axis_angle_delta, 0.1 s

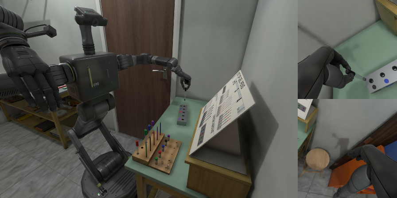R 369 -361 437, 0 0 -100, 100 0 0, 96, tips 15 -12 123, 21 106 124, 4 106 125, -13 107 122, -28 104 102. L 392 537 198, 6 2 -100, -93 -36 -7, 0, tips 15 -36 124, 16 -59 125, 7 -45 63, -10 -43 56, -22 -42 51. Base. Camera 797 -464 589, -56 72 -42, 79 61 -2

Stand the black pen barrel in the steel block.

right position: 0.0 0.0 0.0; rotation: 0.70 0.72 -0.04 0.1
left position: 0.0 -0.1 -0.7; rotation: 0.65 -0.64 0.40 0.3; gripper: 0.0; thumb: 0.2 -1.1 -0.3; index: 0.2 1.0 -0.4; middle: 0.0 0.0 0.0; ring: 0.0 0.0 0.0; little: 0.0 0.0 0.0
base: 0.0 0.0 0.0
